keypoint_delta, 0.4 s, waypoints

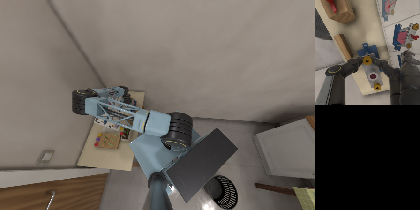R -331 1074 615, -1 100 -3, -90 1 44, 25, tips 0 -25 176, 30 105 172, 0 23 178, -30 96 176. Base. Camera 1184, 0 86 50, 100 0 0

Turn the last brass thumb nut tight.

R500486500507501497493500503t500497500i500503498m500504500r500504498 B500500500
